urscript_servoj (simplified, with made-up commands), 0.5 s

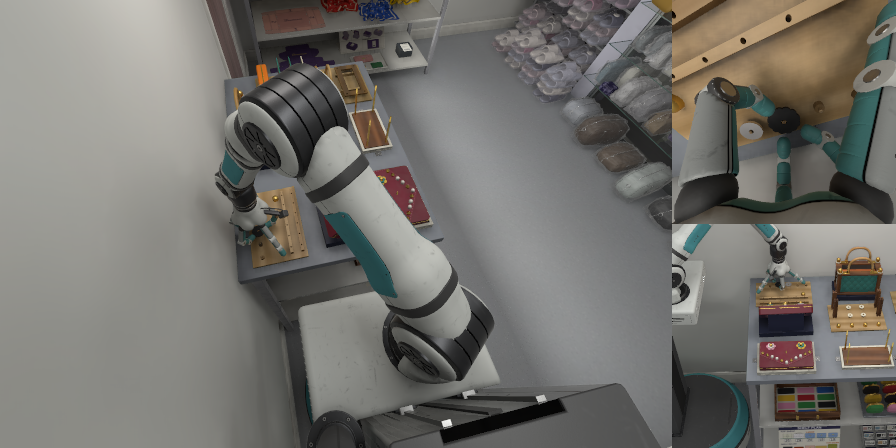R joints -37 44 102 0 33 -70, 486 318 20, 0 0 -100, -29 96 0, 43, tips 0 -30 133, 113 -36 129, 17 24 132, -17 23 132, -113 -37 129. Torso joints 755. Base. Head -12 60. Camera 8 176 824, 49 -10 -87, -21 -98 0
servoj([-0.6388, 0.7702, 1.7878, 0.0073, 0.5812, -1.2271])
rq_move(186)
set_thumb([0.000, -0.030, 0.133])
set_index([0.113, -0.036, 0.129])
set_middle([0.017, 0.024, 0.132])
set_ring([-0.017, 0.023, 0.132])
set_little([-0.113, -0.037, 0.129])
set_torso([0.755])
set_base([0.000, 0.000, 0.0000])
set_head([-0.2066, 1.0477])

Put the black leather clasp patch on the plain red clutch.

servoj([-0.6391, 0.7746, 1.7871, 0.0073, 0.5764, -1.2272])
rq_move(199)
set_thumb([0.000, -0.027, 0.133])
set_middle([0.014, 0.020, 0.132])
set_ring([-0.014, 0.020, 0.132])
set_base([0.000, 0.000, 0.0001])
